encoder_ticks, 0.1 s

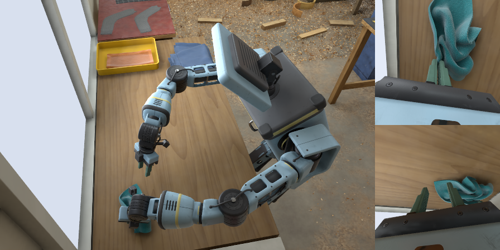R joints 122 9 -97 69 -93 72 39, 630 -2 97, 22 13 -97, -38 93 3, 44. L joints 115 23 -91 47 -82 66 -82, 726 194 65, 24 -27 -93, -93 21 -30, 4. Torso joints 380. Base. Camera 656 734 1198, -19 -63 -75, -96 29 0
3434,2154,940,2835,994,2865,2493,44,3352,2305,1008,2588,1116,2797,1120,4,380,0,0,2048

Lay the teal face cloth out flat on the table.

3403,2104,939,2729,993,2844,2445,44,3351,2305,1009,2589,1116,2796,1120,1,380,0,0,2048
